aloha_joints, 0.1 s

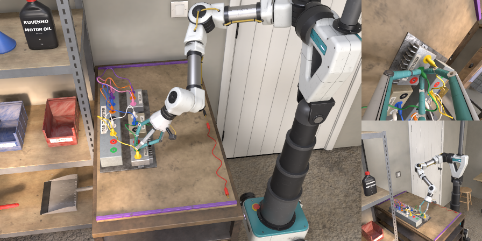R joints 79 26 -117 100 33 -63 100, 671 -50 65, 57 -4 -82, 82 1 57, 8, tips 0 -8 196, 9 7 198, -9 5 199. Torso joints 544. Base. Camera 683 1005 1229, -12 -71 -70, -99 15 2
[1.371, 0.457, -2.041, 1.739, 0.571, -1.108, 1.740, 0.04, 0.000, -0.008, 0.196, 0.009, 0.007, 0.198, -0.009, 0.005, 0.199, 0.544, 0.000, 0.000, 0.000]

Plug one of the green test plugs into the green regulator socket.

[1.378, 0.456, -2.044, 1.745, 0.580, -1.113, 1.741, 0.10, 0.000, -0.021, 0.199, 0.018, 0.010, 0.198, -0.018, 0.010, 0.199, 0.544, 0.000, 0.000, 0.000]
